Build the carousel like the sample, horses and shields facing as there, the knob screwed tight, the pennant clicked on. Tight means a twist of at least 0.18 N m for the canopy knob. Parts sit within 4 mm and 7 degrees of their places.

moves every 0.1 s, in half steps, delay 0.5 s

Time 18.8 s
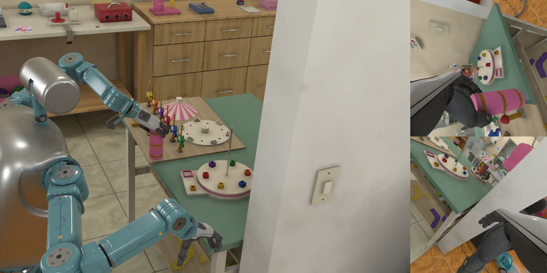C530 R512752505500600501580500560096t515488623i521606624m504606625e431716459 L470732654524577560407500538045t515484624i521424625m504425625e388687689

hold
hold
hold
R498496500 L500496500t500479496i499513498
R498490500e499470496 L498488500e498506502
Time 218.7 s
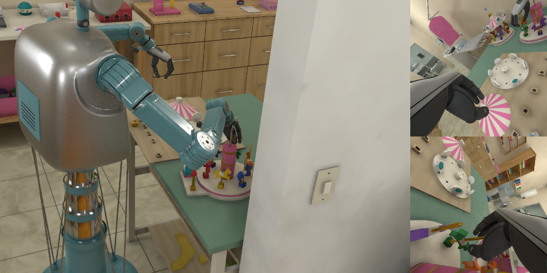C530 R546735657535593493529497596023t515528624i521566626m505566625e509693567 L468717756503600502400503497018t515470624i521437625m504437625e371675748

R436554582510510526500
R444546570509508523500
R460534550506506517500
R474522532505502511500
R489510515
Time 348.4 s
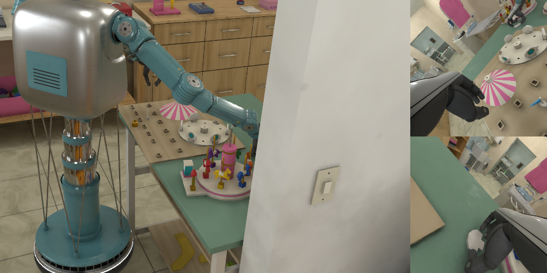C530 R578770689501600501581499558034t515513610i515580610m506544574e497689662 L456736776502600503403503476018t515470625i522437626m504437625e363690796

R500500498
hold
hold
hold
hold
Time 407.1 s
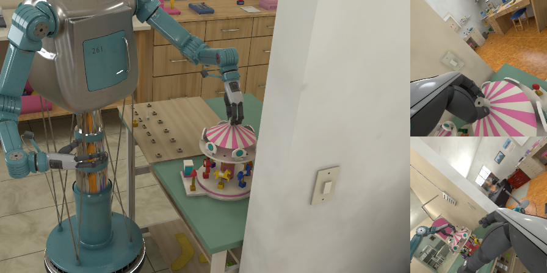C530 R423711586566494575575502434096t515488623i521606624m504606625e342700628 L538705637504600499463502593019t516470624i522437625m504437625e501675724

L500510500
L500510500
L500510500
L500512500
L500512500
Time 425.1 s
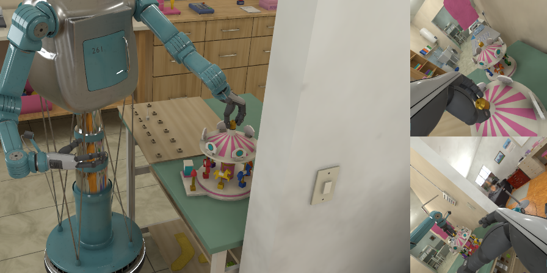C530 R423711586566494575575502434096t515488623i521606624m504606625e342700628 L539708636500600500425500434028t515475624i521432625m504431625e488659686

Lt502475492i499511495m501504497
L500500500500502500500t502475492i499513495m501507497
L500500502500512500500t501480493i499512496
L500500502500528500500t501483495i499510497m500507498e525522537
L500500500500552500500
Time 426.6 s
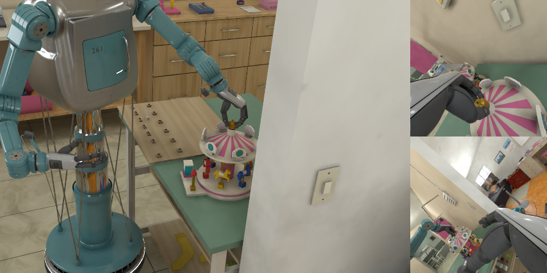C530 R422711586566494575575502434096t515488623i521606624m504606625e342700628 L539708636500600500403500524019t516471624i521437625m503436625e501671715

L502500502498602500500
L504502499498602500500
L504500499498600500500
L503500497498586500500
L503500497498566500500
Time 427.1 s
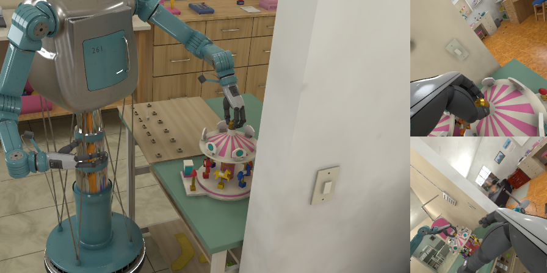C530 R422711586566494575575502434096t515488623i521606624m504606625e342700628 L538708636500600501459499591019t517471624i521437625m503436625e507666726

L501500496500538500500
L501500496
L501500496500502498500
Lt498477492i500513495m501507497
hold
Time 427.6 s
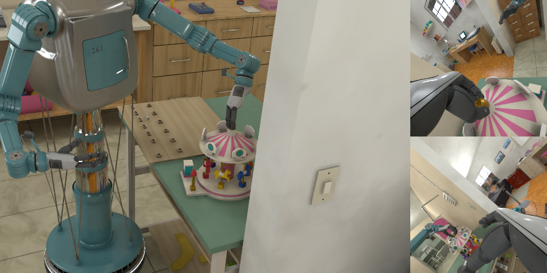C530 R422711586566494575575502434096t515488623i521606624m504606625e342700628 L538708637500600500539500592019t517471624i521437625m503437625e507657711

hold
L500500498500500500500
hold
hold
L502500498
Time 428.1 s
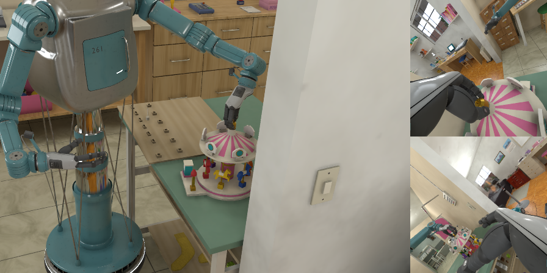C530 R423711586566494575575502434096t515488623i521606624m504606625e342700628 L538708637500600500549500587019t517471624i521437625m503437625e506656709

L502500498500498500500t499486496i499507498m501505498
L501500496498494500500t500498500i500501500m500501500
L503500493498486500500t500501500i500499500m500499500
L503500493500474500500t500501500i500499500m500498500
L503500495500458500500t500501500i500498500m500498500
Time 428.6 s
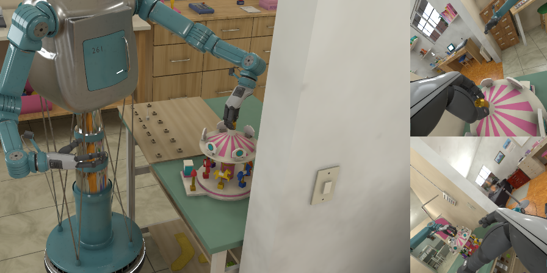C530 R423711586566494575575502434096t515488623i521606624m504606625e342700628 L538708637500600500549500587019t515471624i522437625m504436625e506656709

L501502496500440500500t500501500i500498500m500497500
L500502498500422500500t500501499i500497500m500497500
L500500498498410500500t500501499
L500500498498404500500
L499500496498400500500
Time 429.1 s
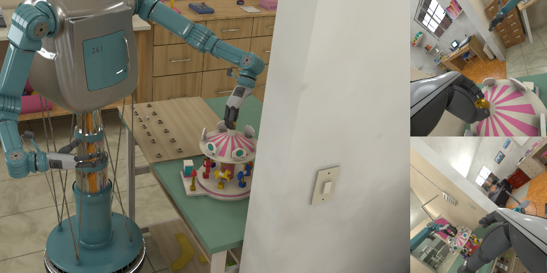C530 R423711586566494575575502434096t515488623i521606624m504606625e342700628 L538708636500600501537499593024t516474625i522436625m504435625e507659715

L501500496500400500500
L502498498498400500500
L502498500500400498500
L504500499500400498500
L504500499500398500500i500499500
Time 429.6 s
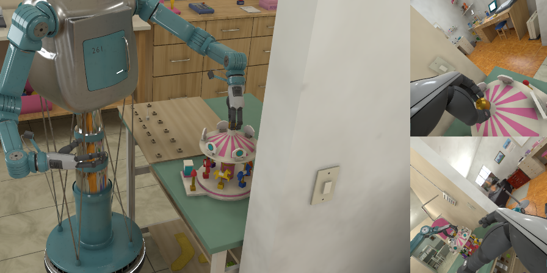C530 R423711586566494575575502434096t515488623i521606624m504606625e342700628 L539708636500600501465500593030t515476624i522433625m504431625e507667726

L502500500500398500500m500499500e468488411
L500500500502400500500
L502500502502400500500
L500500500502406502500
L498500500502422502500i499499500e467434415
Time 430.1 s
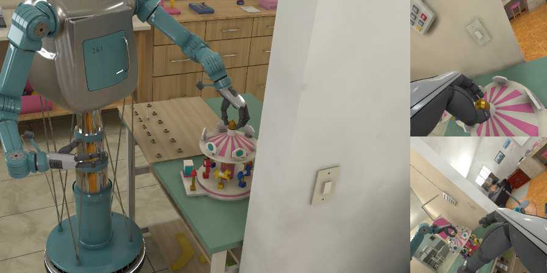C530 R423711586566494575575502434096t515488623i521606624m504606625e342700628 L539708636500600500408500540030t515476624i522432625m504431625e502671717

L496500501502446500500
L501498504500472500500
hold
hold
hold
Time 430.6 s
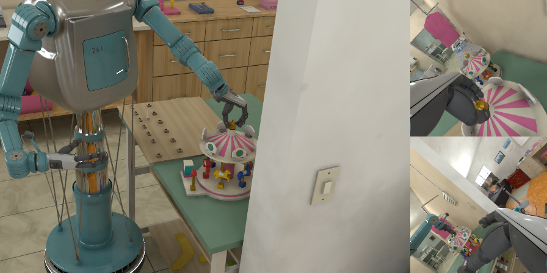C530 R423712586566494575575502434096t515488623i521606624m504606625e342700628 L540708635500600500414500449030t515476624i522432625m504430625e491661689

L498502500t500497500i500504500m500504500
L497502503t500496500m500505500e508500506
Li500504500e508498506
Lt500497500i500504500m500505500
Lt500502500i500504500m500499500
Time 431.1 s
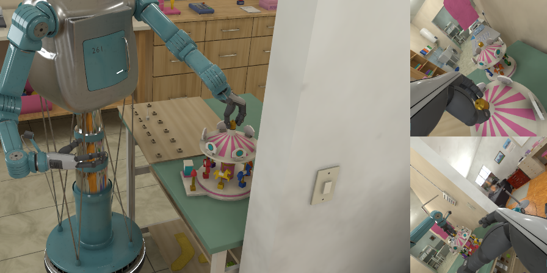C530 R423711586566494575575502434096t515488623i521606624m504606625e342700628 L539708636500600500425500434031t515476624i521431625m504430625e489656686

Lt500497499i500502499m500501499
L500500500t501488497i500507498m501504498
L500500500502502500500t501481495i500512496m501507498
L500500500502512498500t501486496i500509497m500505498
L500498500500528498500t501486496i499510497m500505498
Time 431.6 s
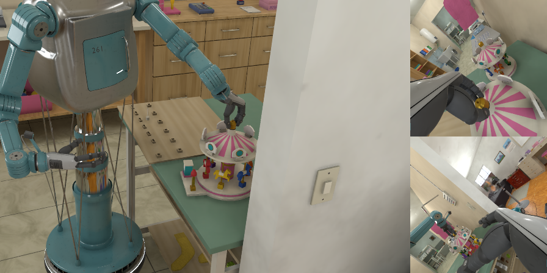C530 R423712586566494575575502434096t515488623i521606624m504606625e342700628 L539708636500600500425500434024t515474624i521435626m504435626e490656687

L500500500498552500500m500506498e541534565
L500500500500574502500
L500500498500590500500t501485496
L500500498500598500500t501482495i500512496m501506498
L500500500500602500500t501480494i500513496m501507498
L500500500500602502500t501479493m501507497
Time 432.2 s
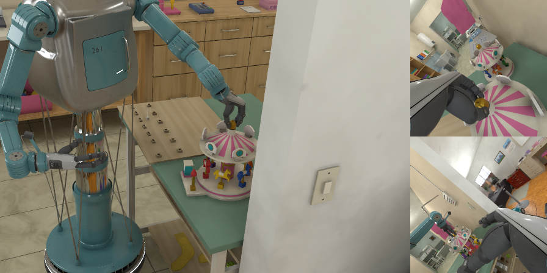C530 R423712586566494575575502434096t515488623i521606624m504606625e342700628 L539708636501600500416501445020t516471624i521436625m504436625e494661694

L500500498500602502500
L500500498498602500500
L500500500498602500500
L500500500498602500500
L500500500500598500500
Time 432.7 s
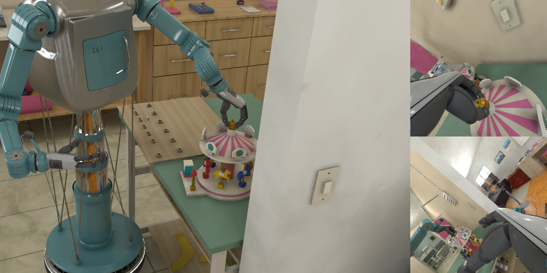C530 R423711586566494575575502434096t515488623i521606624m504606625e342700628 L539708636501600500401501515020t516471624i521437625m504436625e503666713

L500500500500594500500
L502500498500594502500
L502500498500596502500
L500500498498586500500
L500500498498570500500
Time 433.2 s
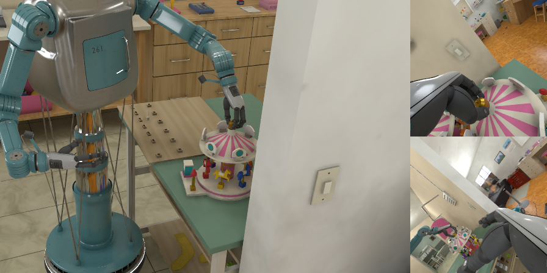C530 R423711586566494575575502434096t515488623i521606624m504606625e342700628 L538708636500600500459500591020t516471624i522437625m504436625e509662728

L500500498500546500500
hold
hold
hold
L500500500500500500500
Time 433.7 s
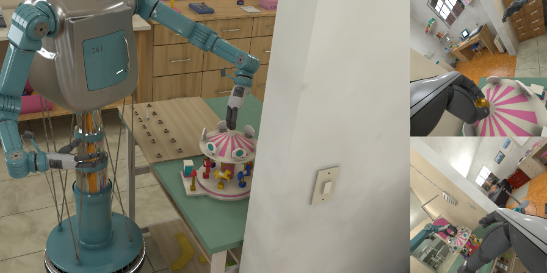C530 R423711586566494575575502434096t515488623i521606624m504606625e342700628 L538708637500600499536501593020t517471624i522437625m504437624e508656713

hold
hold
hold
L499500496502496500500t500484495i499510496m500505498
L497500497502490500500t500495499i500503499m500502500
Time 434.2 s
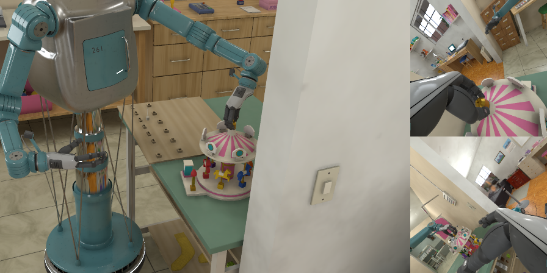C530 R423711586566494575575502434096t515488623i521606624m504606625e342700628 L538708637500600499549501587020t517471624i522437625m504437624e507654709

L499500496502478500500t500501500i500499500m500499500
L499500496502464500500t500501500i500498500m500498500
L499500496502444502500t500501500i500498500m500497500
L498500498500426502500t500501500i500497500m500497500
L498500498500414500500i500497500m500497500
L496502499500410500500t501500499e496528544
